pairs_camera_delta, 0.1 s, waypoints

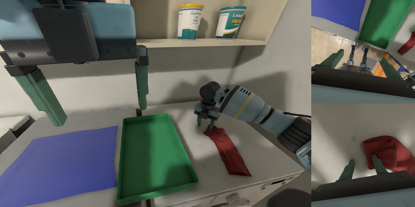R 266 123 602, 10 87 48, 74 26 -62, 52. L -80 7 172, 0 84 55, 95 -17 26, 110. Base. Head -18 33. Camera 1305, 0 -84 -55

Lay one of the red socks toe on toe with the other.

R: position x=+1 y=-8 z=-6 rotation rx=-0.2 ry=-0.4 rz=-0.2 | L: position x=+0 y=+0 z=+1 rotation rx=+0.0 ry=+0.0 rz=+0.0 | base forward=+0 left=+0 turn_left=+0.0 | head pan=+0.3 tilt=-0.7
